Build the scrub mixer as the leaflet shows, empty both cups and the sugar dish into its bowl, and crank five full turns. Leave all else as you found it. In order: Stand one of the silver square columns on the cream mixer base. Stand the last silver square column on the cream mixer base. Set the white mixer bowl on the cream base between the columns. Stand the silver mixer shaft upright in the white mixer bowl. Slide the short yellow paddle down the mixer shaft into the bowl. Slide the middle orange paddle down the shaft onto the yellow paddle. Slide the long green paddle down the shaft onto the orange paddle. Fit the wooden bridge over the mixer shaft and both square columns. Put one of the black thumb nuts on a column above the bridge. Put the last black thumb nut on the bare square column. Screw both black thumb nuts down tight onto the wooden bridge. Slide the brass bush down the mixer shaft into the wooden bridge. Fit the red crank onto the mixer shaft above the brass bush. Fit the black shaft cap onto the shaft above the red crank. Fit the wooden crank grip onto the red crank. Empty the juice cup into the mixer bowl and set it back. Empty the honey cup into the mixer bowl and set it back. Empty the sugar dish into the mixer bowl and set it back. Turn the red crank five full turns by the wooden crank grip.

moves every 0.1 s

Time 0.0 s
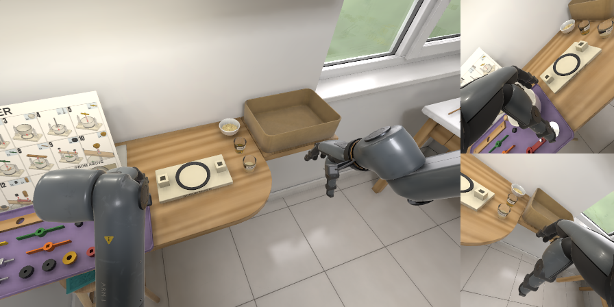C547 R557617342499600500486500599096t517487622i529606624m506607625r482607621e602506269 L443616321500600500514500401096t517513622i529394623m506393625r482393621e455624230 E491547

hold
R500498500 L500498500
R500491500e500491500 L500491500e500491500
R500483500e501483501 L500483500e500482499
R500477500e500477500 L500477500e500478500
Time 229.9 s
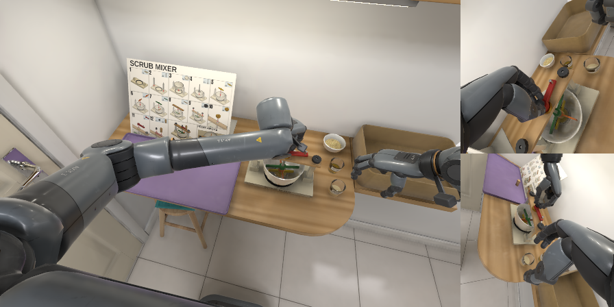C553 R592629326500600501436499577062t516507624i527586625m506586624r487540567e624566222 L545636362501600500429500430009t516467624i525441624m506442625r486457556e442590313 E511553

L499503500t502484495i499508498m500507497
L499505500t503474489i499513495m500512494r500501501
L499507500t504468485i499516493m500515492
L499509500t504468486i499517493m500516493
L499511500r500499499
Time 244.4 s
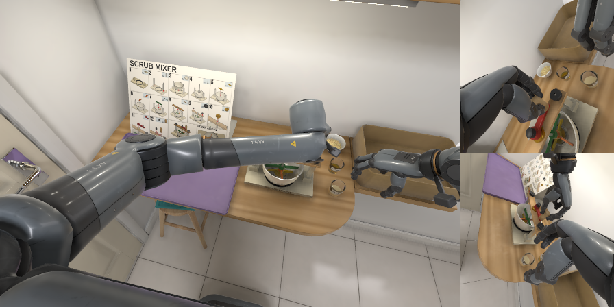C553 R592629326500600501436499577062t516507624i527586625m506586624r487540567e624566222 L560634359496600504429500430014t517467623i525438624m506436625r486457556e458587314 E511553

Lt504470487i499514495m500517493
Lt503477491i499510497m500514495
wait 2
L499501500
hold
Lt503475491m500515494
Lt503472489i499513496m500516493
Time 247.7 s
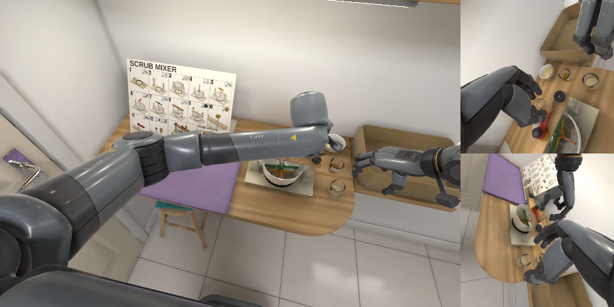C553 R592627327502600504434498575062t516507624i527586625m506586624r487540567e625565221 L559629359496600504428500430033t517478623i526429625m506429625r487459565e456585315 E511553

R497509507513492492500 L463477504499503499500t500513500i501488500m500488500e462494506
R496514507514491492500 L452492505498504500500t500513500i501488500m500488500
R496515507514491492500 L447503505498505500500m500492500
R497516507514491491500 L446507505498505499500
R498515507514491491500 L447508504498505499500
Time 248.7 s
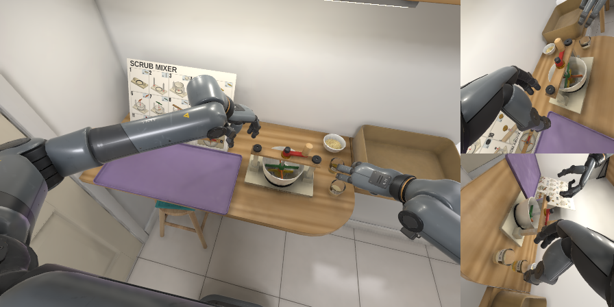C553 R590642337522579558411492546062t516507624i527586625m506586624r487540567e620579217 L505627365500600501418501443062t516493623i527414625m506414625r487460566e407581305 E511553

R498516507514492492500 L449509505498505499500
R499516507514492491500 L452512505498504500500
R499517507513491492500 L463514503499503500500
R499517508514491492500 L481515502
R500517507512493493500 L494512501
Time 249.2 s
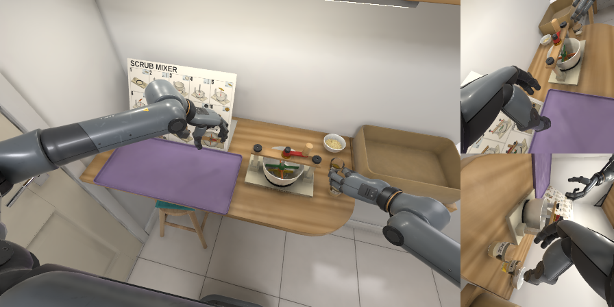C553 R589650342522557579404497529062t516507624i527586625m506586624r487540567e620581221 L484633367501600500414501449062t516493623i527414625m506414625r487460566e395575298 E511553

R500517504508495495500 L500506500
R500512502504497497500 L501501500
R500506500
hold
hold
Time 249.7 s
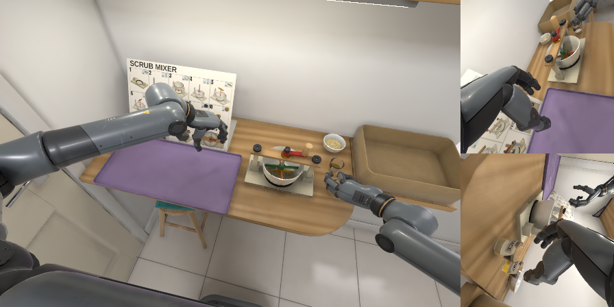C553 R589655343521549585403500524062t516507624i527586625m506586624r487540567e619582224 L484635367501600500414500448062t516493623i527414625m506414625r487460566e395576297 E511553

hold
hold
R500500500
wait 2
R500507501501500501500
R500515502
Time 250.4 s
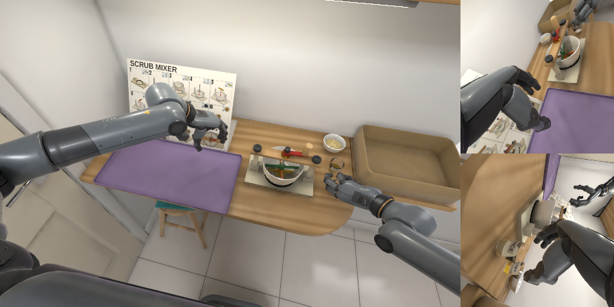C553 R589657343520549585403499524062t516507624i527586625m506586624r487540567e619583225 L484635367501600500414500448062t516493623i527414625m506414625r487460566e395576298 E511553

R500518502 L501500500
R500519501
R500518499
R500515499
R500512500
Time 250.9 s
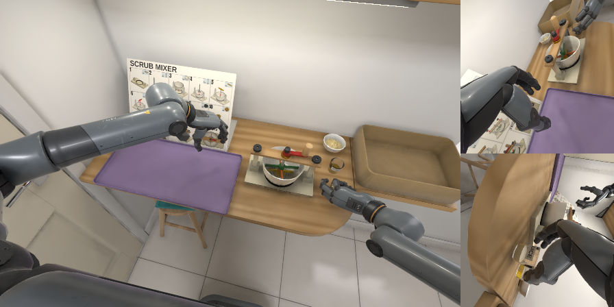C553 R589667344520549585403498524062t517507624i527586625m506586624r487540567e617586229 L484635367501600500414500448062t516493623i527414625m506414625r487460566e395576297 E511553

R500509500
hold
hold
R500500500t500505500i500497500m500497500
Rt500507500i499495500m500495500
Ri499495500
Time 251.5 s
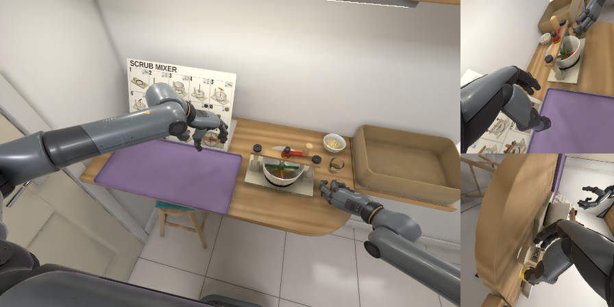C553 R589668344520549585403499524056t517511624i527583625m506584624r487540567e616588230 L484635367501600500414500448062t516493623i527414625m506414625r487460566e395576297 E511553

Rt500505500i499495500m500495500
Rt500504500i500495500m500495500
Ri500495500m500495500
Rt500503500i500495500m500495500
Rt500504500i500495500m500495500
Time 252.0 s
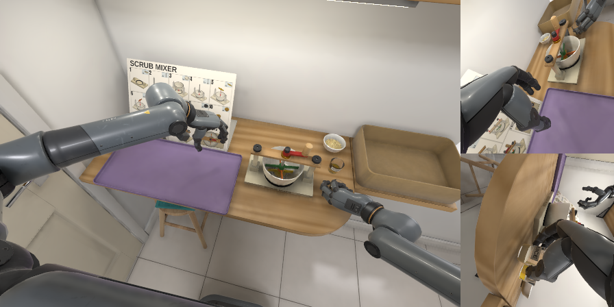C553 R589668344520549585403499524043t517516624i526576625m506576624r487540567e616587230 L484635367501600500414500448062t516493623i527414625m506414625r487460566e395576297 E511553

Rt500499500i500495500m500501500
Rt501500500i500500501m500499500
Rt501506499i500499499m500498499r500500499
Rt501512499i500497499m500495499r500500497
Rt501514498i500494499m500493499
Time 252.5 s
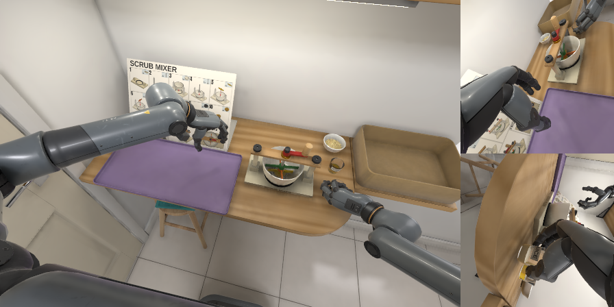C553 R589668344520549585403499524041t517517623i526574625m506575624r487540566e616587230 L484635367501600500414500448062t516493623i527414625m506414625r487460566e395576297 E511553

Rr500500497
Rt500513498i499492499m500492498r500500497
Rr500500497
Rr500500497
R500498500r500500497
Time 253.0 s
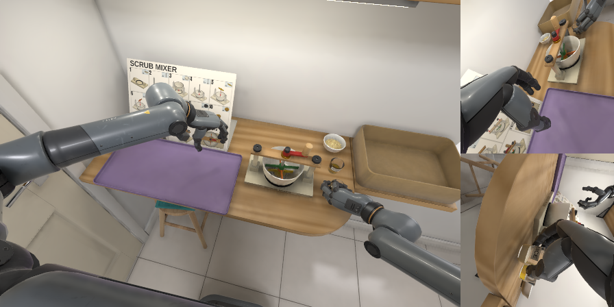C553 R589668344520549585403499524039t517518624i526573625m506574625r487540561e616587230 L484635367501600500414500448062t516493623i527414625m506414625r487460566e395576297 E511553

R499488500
R497477500r500501498
R490465500499499501500
R483456500497497502500
R477452500496496503500r500501499
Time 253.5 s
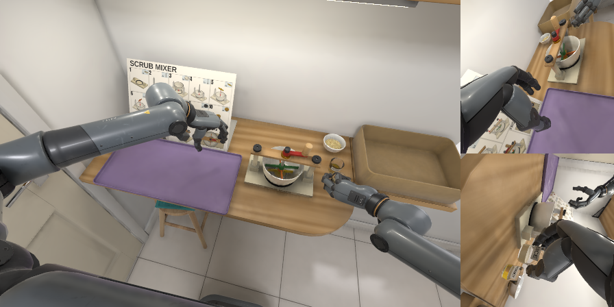C553 R585654344518551584402498522039t517518624i526573625m506574624r487541558e619582225 L484635367501600500414500448062t516493623i527414625m506414625r487460566e395576298 E511553

R475453501496497503500
R472456501496496503500
R468461501496495504500e504491503
R461475501494494505500e500501510
R454492500493493505500e496509517
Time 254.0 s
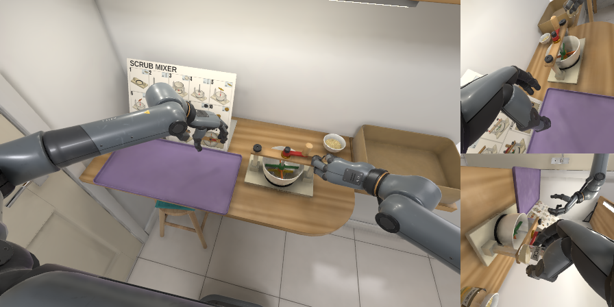C553 R568633344507559580401493514039t517518624i526573625m506574624r487542557e621578226 L484635367501600500414500448062t516493623i527414625m506414625r487460566e395576298 E511553

R451505501493493505500e493515522
R451514501493493506500
R452518501493493506500
R455517500493494505500
R465515499494495504500
